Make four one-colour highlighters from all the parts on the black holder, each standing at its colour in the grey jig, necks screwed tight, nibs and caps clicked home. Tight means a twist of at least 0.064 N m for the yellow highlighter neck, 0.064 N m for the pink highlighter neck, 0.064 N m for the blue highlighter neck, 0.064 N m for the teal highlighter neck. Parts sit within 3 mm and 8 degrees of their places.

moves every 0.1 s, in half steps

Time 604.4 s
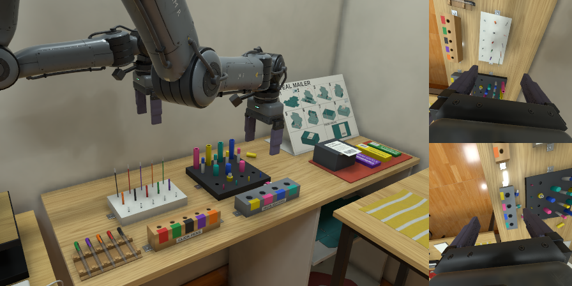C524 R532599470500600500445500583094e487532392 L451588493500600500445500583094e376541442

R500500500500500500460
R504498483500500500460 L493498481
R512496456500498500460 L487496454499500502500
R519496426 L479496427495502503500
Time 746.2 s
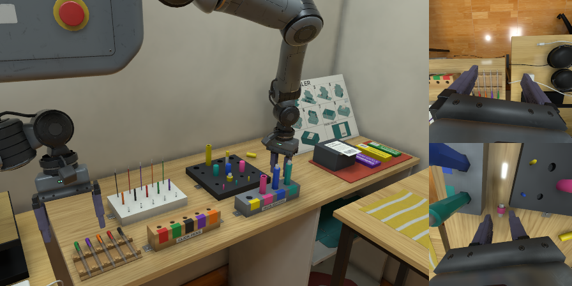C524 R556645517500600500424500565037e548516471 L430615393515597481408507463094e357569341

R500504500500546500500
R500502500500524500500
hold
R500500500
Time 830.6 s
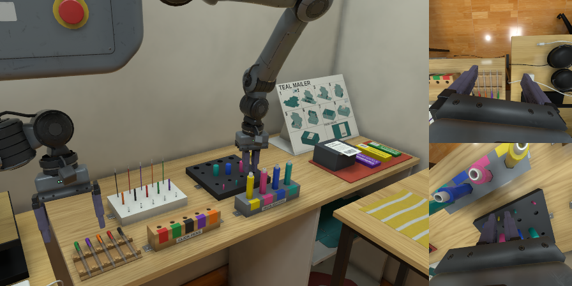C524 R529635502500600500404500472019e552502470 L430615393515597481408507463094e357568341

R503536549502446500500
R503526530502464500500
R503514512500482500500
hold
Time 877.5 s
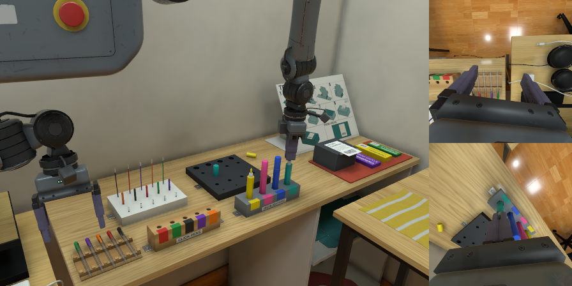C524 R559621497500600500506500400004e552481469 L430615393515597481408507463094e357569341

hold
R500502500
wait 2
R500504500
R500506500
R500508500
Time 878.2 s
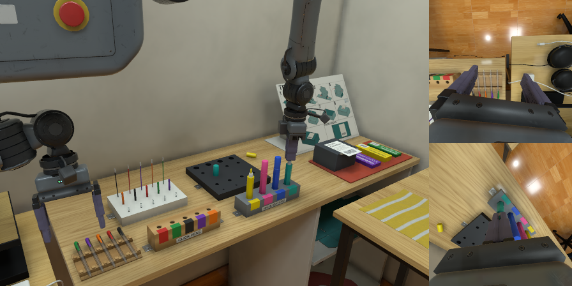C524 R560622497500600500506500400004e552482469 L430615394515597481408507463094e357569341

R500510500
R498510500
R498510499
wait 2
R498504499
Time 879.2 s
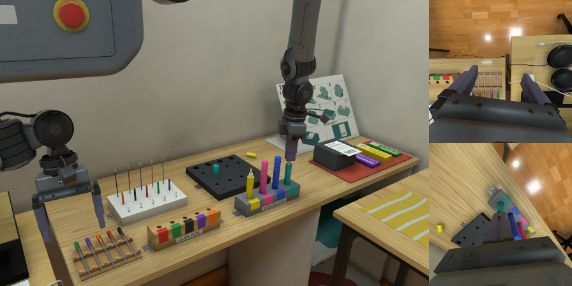C524 R559622497500600500506500400004e552482469 L430615393515597481408507463094e357569341

hold
hold
hold
hold
hold
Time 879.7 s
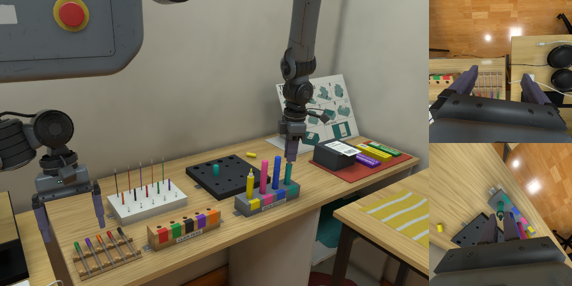C524 R559621497500600500506500400017e552482469 L430615393515597481408507463094e357569341

R500468500500500500516
R494442501
R466454514
R430488525
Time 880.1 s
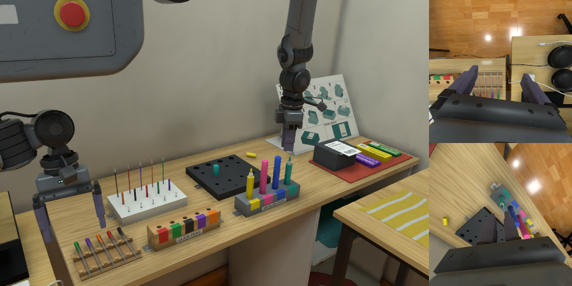C524 R554613499500600500506500400027e550474468 L430615393515597481408507463094e357569341

R407520532
R402540536
R402546536
R402546538
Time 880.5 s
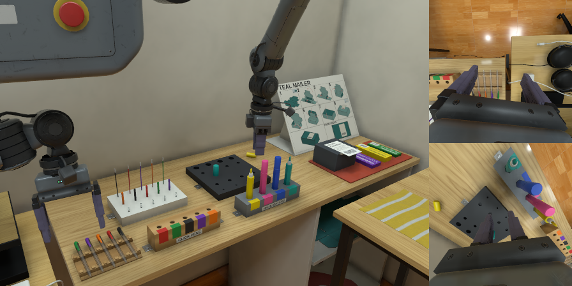C524 R535620506500600500506500400033e552486470 L430615393515597481408507463094e357569341

R402546538
R402546536
R402544536
R405544535
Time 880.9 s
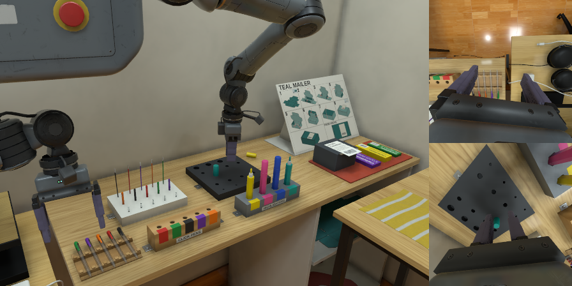C524 R511631515500600500506500400033e549512471 L430615393515597481408507463094e357569341

R424538528
R449530518
R478516509
hold
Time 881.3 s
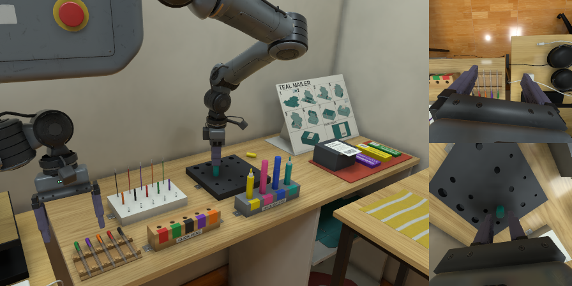C524 R501636518500600500506500400033e543526473 L430615393515597481408507463094e357569341

R502500500
hold
hold
hold
R500518500
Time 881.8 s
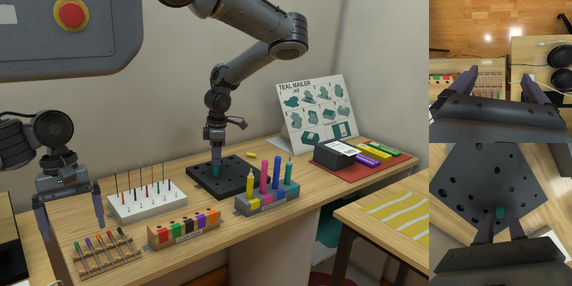C524 R502636518500600500506500400033e543526473 L430615393515597481408507463094e357569341

R500536502e490516502
R498542500
R500536502
R500524500
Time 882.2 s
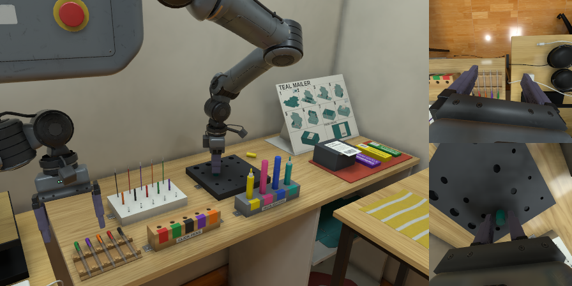C524 R502645519500600500506500400033e540530473 L430615393515597481408507463094e357569341

R500512500
hold
hold
R502500500502500500467
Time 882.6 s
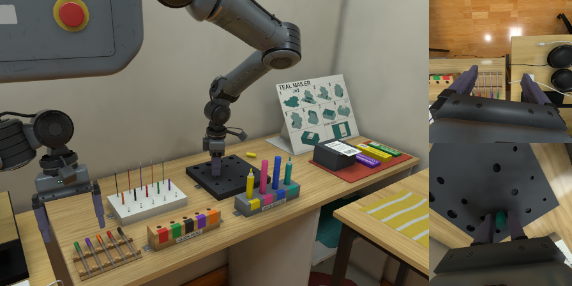C524 R501646519500600500506500400033e540532473 L430615393515597481408507463094e357569341

hold
hold
hold
hold
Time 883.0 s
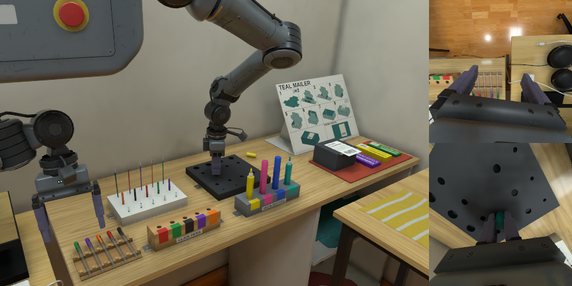C524 R502646519500600501506501400019e540531473 L430615393515597481408507463094e357569341

hold
hold
hold
R500496500
R504488499
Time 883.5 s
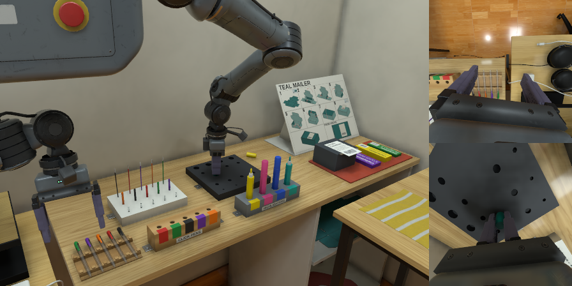C524 R502645518500600501506501400019e540531473 L430615393515597481408507463094e357569341

R523466493
R545446483
R572440475
R589444467
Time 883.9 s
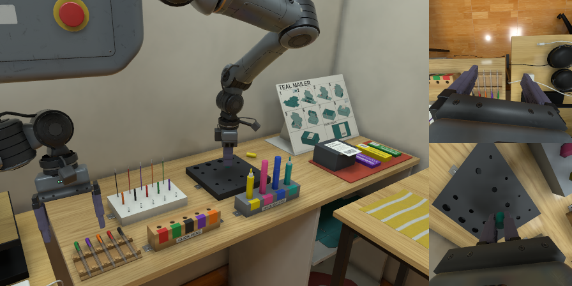C524 R511636515501600501506501400019e547518471 L430615393515597481408507463094e357569341

R596448465
R598450464
R596448465
R596448463
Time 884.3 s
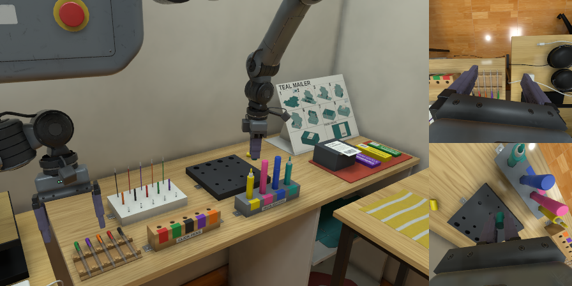C524 R535623506500600501506501400019e552492470 L430615393515597481408507463094e357569341

R598450464498500500500
R596454465
R589470467
R577492471
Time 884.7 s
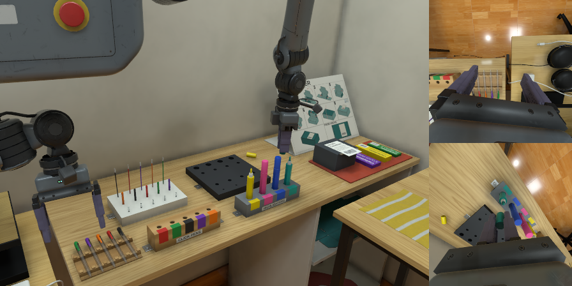C524 R556615499500600500506500400019e550475470 L430615393515597481408507463094e357569341

R545516483
R513530495
R500524498
hold
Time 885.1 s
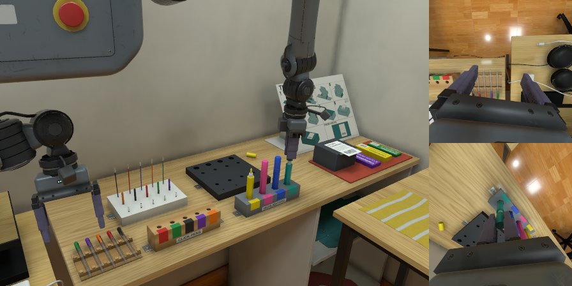C524 R559619497500600500506500400019e551479470 L430615393515597481408507463094e357569341

hold
hold
hold
hold
R500504502
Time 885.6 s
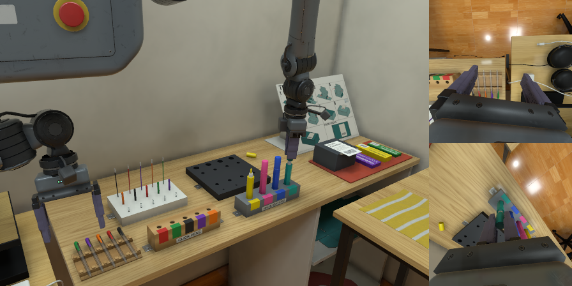C524 R560619497500600500506500400019e551479470 L430615393515597481408507463094e357569341

R499508502
R498510500
R500512498
R500512498
